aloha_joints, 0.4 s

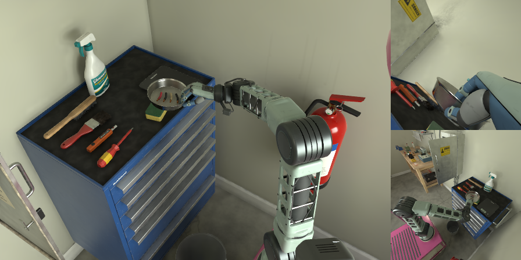R joints 40 2 1 116 -83 -69 65, 785 -228 1082, 64 41 -65, 59 28 76, 0, tips 14 33 104, 17 44 105, 4 40 103, -10 40 102, -23 47 91. Camera 127 581 2036, 41 -55 -73, -82 -57 -3
[0.693, 0.037, 0.023, 2.028, -1.444, -1.204, 1.135, 0.00, 0.014, 0.033, 0.104, 0.017, 0.044, 0.105, 0.004, 0.040, 0.103, -0.010, 0.040, 0.102, -0.023, 0.047, 0.091]

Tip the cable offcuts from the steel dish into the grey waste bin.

[0.735, -0.027, -0.034, 2.209, -1.557, -1.443, 1.031, 0.00, 0.010, 0.062, 0.088, 0.015, 0.022, 0.094, 0.004, 0.036, 0.101, -0.010, 0.037, 0.100, -0.023, 0.047, 0.091]
